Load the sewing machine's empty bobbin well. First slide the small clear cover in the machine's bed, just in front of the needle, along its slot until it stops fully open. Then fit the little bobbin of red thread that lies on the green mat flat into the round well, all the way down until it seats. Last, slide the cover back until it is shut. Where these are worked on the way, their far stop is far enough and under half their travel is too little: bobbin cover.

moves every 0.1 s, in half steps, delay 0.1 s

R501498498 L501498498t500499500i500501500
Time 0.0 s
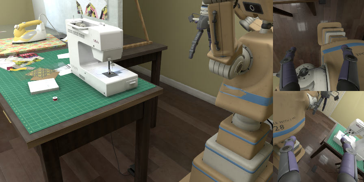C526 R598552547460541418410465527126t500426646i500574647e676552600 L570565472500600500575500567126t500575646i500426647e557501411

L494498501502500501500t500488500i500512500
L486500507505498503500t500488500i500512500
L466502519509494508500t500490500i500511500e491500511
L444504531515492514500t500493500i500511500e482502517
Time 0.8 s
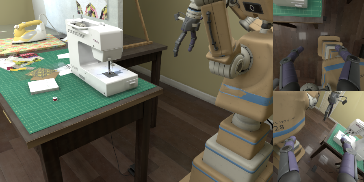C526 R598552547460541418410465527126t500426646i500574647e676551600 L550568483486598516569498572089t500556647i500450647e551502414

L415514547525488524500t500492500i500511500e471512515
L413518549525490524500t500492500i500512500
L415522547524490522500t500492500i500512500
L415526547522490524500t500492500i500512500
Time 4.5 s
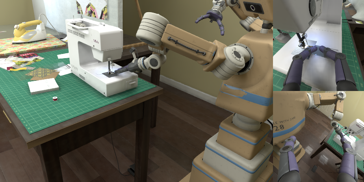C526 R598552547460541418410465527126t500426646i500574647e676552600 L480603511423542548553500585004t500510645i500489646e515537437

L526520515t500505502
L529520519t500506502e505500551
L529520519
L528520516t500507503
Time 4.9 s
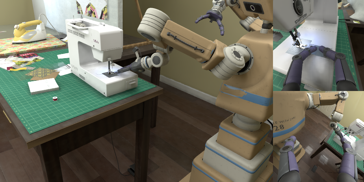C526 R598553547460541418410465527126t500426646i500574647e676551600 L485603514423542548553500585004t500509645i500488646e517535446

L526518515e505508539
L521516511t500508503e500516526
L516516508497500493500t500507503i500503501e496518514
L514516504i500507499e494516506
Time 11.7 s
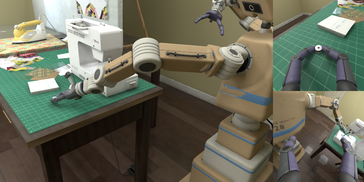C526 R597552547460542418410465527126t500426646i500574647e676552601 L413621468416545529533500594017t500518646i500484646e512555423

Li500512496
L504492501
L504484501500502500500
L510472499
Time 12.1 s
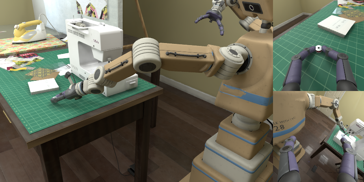C526 R597552547460542418410465527126t500426646i500574647e676552601 L413621468416545529533500594013t500516646i500486646e512555423

L528454501498504499500
L547440504498506496500
L568438509498508492500
L584446510498512489500
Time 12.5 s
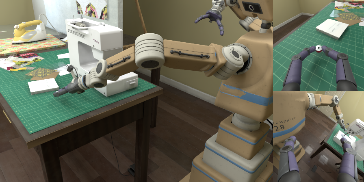C526 R597552547460541418410465527126t500426646i500574647e676552601 L418613468417546532536500593013t500516646i500486646e514549416

L592456512496514488500
L596460514496514488500
L596464514496512488500
L600466515495512490500e526472474
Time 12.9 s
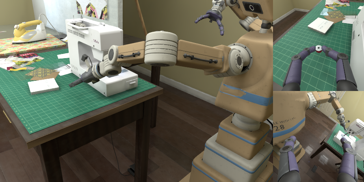C526 R598552547460541418410465527126t500426646i500574647e676552600 L437603471425553538544499590013t500516646i500486646e522544402

L598470518495512490500
L596474522495510492500
L597478527496508495500
L595484533
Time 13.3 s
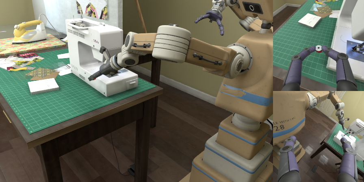C526 R598552547460541418410465527126t500426646i500574647e676552600 L458598476432559543552499585013t500516646i500486646e527538397

L590492544499502502500
L583498556501502506500
L570502569503500509500
L556504579506498513500e492440652
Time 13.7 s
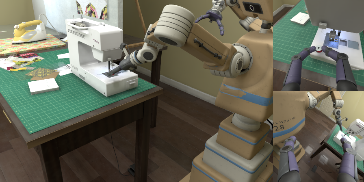C526 R598552547460542418410465527126t500426646i500574647e676552600 L478596486431558544554500584013t500516646i500486646e528526407

L541506584507498514500e490470658
L528506578510498514500e491498642
L516504556509500508500e490518596
L508500532506500506500e484524547
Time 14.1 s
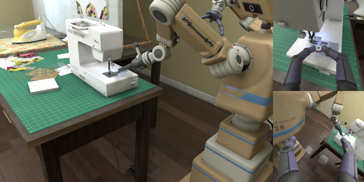C526 R598553547460541418410465527126t500426646i500574647e676552600 L486597504425548545552501585013t500516646i500486646e527518440

L504498512e484524521
L502498504e488518507
Le494510498
hold
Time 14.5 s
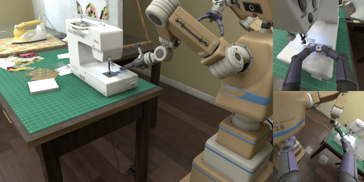C526 R598552547460541418410465527126t500426646i500574647e676552600 L487598508424545546552501585013t500516646i500486646e524522446

hold
hold
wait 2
L502500497
hold
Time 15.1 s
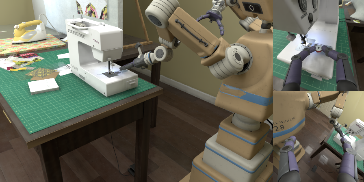C526 R598552547460541418410465527126t500426646i500574647e676552600 L487598508424545546552501585013t500516646i500486646e524522446

hold
hold
L491500503t500494498i500510496e488518492
L480502506502498501500i500509497e477530480
L474510507503498499500t500495498i500508497e473540475
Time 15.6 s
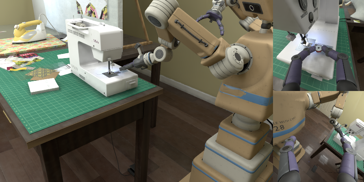C526 R598552547460541418410465527126t500426646i500574647e676552600 L486598509424545546552501585013t500516646i500486646e523524445

L477516506i500507497e477538480
L486514503t500496499e484528492
L500510500i500506498
L506506499
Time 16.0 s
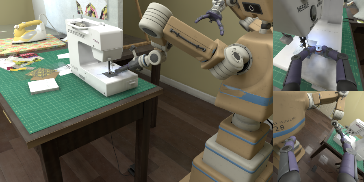C526 R597552547460541418410465527126t500426646i500574647e676552600 L481602510423545546551500586013t500516646i500486646e518531441

hold
hold
Li500506498
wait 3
L502496501
hold
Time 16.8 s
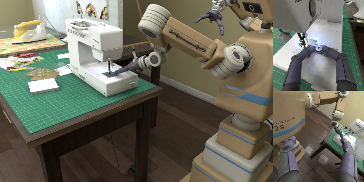C526 R598552547460541418410465527126t500426646i500574647e676552600 L481603510424545546552500586014t500516646i500486646e518531441

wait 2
Lt500498499i500503499
Lt500501500i500501500
Lt500502500i500498500
Lt500504500i500496500
Lt500504500i500495500
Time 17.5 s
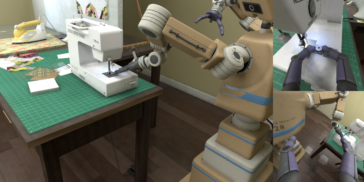C526 R598552547460541418410465527126t500426646i500574647e676552600 L481603510424545546552500586016t500518646i500485646e518531441

hold
Li500495501
hold
L502496497i500495501
L502494497i500494501
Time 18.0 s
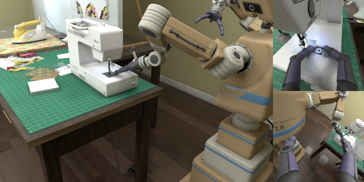C526 R598552547460541418410465527126t500426646i500574647e676552600 L481603510424545546552500586022t500522646i500483646e518531441

L501494498
L501494498i500493501
hold
Li500494502
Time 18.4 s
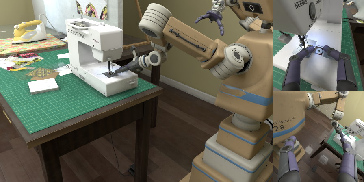C526 R598552547460541418410465527126t500426646i500574647e676552600 L481602510424545546551500586025t500522646i500480646e518531441

hold
L504496501t500494500i500507502
L508492503i500508501e498504506
L509490504t500494500i500505500e498506503
